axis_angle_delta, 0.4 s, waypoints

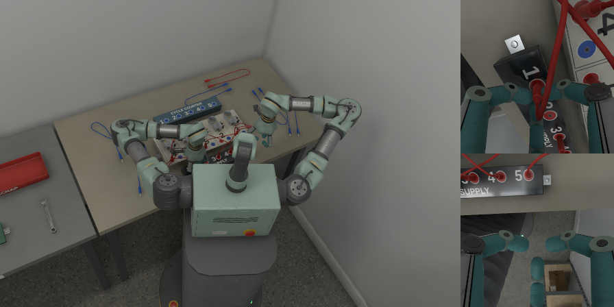R 383 -171 186, 0 0 -100, -13 -99 0, 24, tips 0 -20 132, 17 10 133, -17 10 132. L 346 112 47, 0 0 -100, 81 58 0, 8, tips 0 15 132, 9 -10 131, -7 -5 130. Base. Camera -622 194 1540, 56 -14 -81, -7 -99 11

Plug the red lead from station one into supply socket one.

right position: 0.0 0.0 0.0; gripper: 2.4; thumb: 0.0 0.0 0.0; index: 0.1 0.0 0.0; middle: 0.0 0.0 0.0
left position: 0.1 0.3 0.0; gripper: 1.3; thumb: 0.0 0.2 0.0; index: 0.2 -0.1 0.0; middle: -0.2 0.0 0.0
base: 0.0 0.0 0.0
